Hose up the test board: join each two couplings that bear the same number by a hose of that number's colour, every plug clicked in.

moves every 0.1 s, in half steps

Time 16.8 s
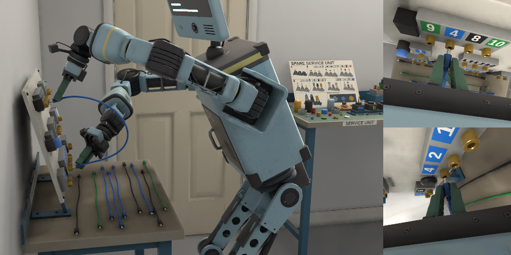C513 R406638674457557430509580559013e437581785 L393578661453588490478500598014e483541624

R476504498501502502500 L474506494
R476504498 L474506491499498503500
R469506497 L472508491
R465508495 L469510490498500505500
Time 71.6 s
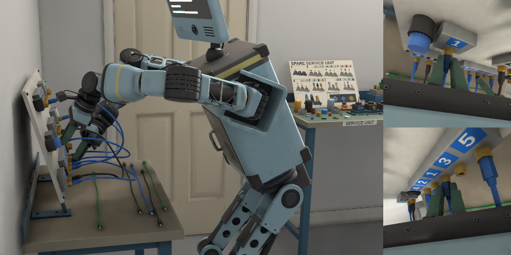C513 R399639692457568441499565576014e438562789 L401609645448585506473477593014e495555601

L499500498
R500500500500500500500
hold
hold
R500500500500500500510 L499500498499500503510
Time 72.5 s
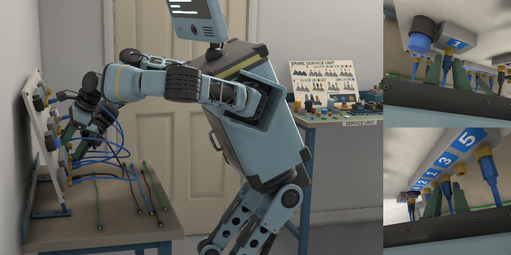C513 R399639692457569441499565576022e438561789 L401608644448585506473476593022e496555601

R527484519502502499500 L530478499500498500500
R546478533506510499500e508474526 L551468496497490499500
R567484545512520498500e507472521 L569468488495480498500
R571498547516528496500e506478506 L573480482492472498500e525480491
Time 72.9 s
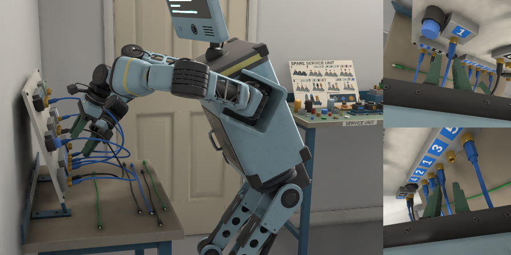C513 R409635699454572448506561579022e440557795 L411602643447585500466478591022e502550598

R562512541518532495500e502484483 L563496478492468498500e529478490
R552522535518532495500e499490466 L554510478492468498500e520482495
R548524532520532495500 L551516480492466498500e511488499
R548522532520532495500 L551526485492466498500
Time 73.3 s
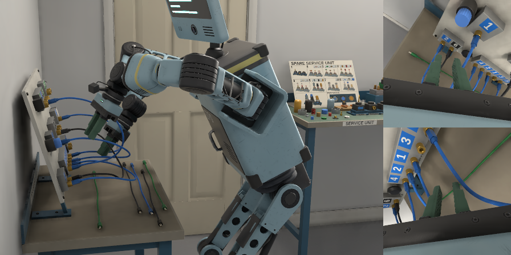C513 R421638707447579470527550582022e440554789 L424603639450585482444484581022e507547596

R547524531520534495500 L552536487492466498500
R545524530519534494500 L553542488492464498500
R543524531518532495500 L554548490489464497500
R542524534519532496500 L553554493489464497500
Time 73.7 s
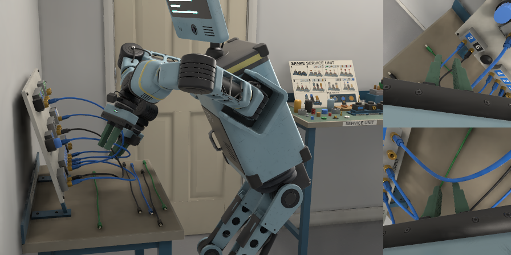C513 R431643714445584495549537579022e440555778 L436612636459584464424490565022e505547597

R540524535520532495500 L556558494492464498500e474508515
R536522535519532494500 L559562494492464498500e470510517
R533520539518532495500 L561566493492464498500
R531522542519532496500 L561568493492464498500
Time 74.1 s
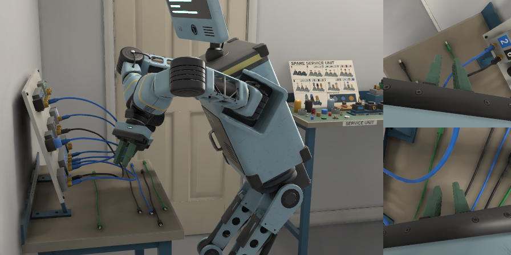C513 R439648722450584520568524569022e440559770 L448625635471581449410495543022e498550601

R529522543520532495500e502518471 L561570493490464499500
R527520544519532494500 L561570493489466497500
R528520546518532495500 L558570493491466496500
R528520549519532496500 L554568495492466498500
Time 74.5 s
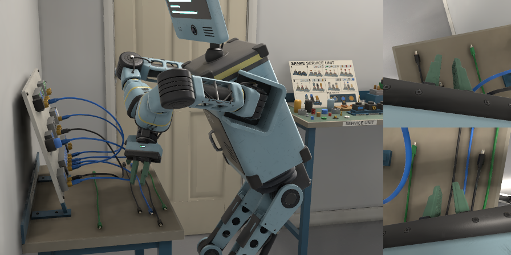C513 R446653732461581543584512553022e440563766 L461641634488577438402499518022e490560604

R528520549520532495500 L552566494492466498500
R527524551519532494500 L551564492492466498500e476548518
R526530559518534495500 L550564488490464499500
R523530556516530496500 L545556486493470499500
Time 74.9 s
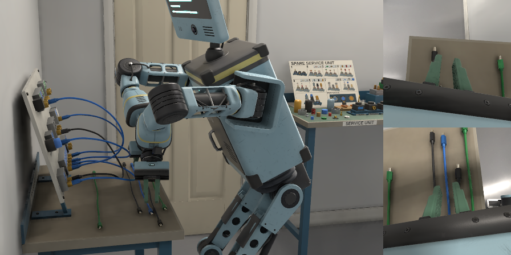C513 R452658744477575562595503531022e439570766 L473655632506572431400500492022e485571608

R516526544512520498500 L536544487496478500500
R509516527508512498500 L522524490497486499500
L510510497
R501502502
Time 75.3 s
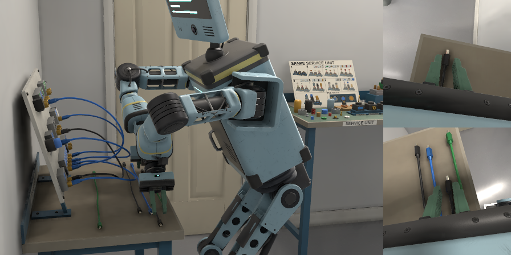C513 R454662750486571569598500521022e438574768 L478661630514571431402500480022e485576607

hold
R500500500
hold
R499502503500500500496 L501502497
R499514514500502500500 L502514487
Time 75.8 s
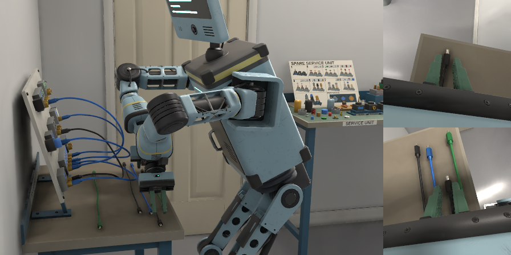C513 R454662750485571569598500521018e438574768 L478661630514571431402500481022e485576607

R498528524 L503528477500498500500
R496530518500502500500 L502530483
R497524506 L499524494
R500516500 L500516500
